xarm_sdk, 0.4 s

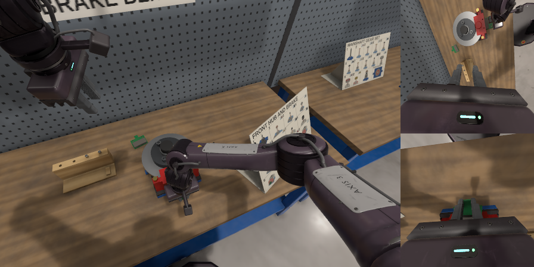R 403 65 77, 7 2 -100, -38 93 -1, 18. L 442 234 520, 29 0 -96, -96 -2 -29, 26. Base. Head 0 50. Camera 133 1 788, 64 0 -77, 0 -100 0
right.set_servo_cartesian([402.7, 64.9, 76.5, -179.5, 4.2, -157.7])
right.set_gripper_position(136)
left.set_servo_cartesian([441.6, 233.6, 520.0, -162.9, -0.2, -88.7])
left.set_gripper_position(198)
base.move(0.0, 0.0, 0.0)
head.move(0.0, 50.4)

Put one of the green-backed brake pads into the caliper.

right.set_servo_cartesian([417.2, 72.0, 75.1, -179.7, 4.8, -157.1])
right.set_gripper_position(0)
left.set_servo_cartesian([441.5, 234.1, 519.9, -162.9, -0.2, -88.7])
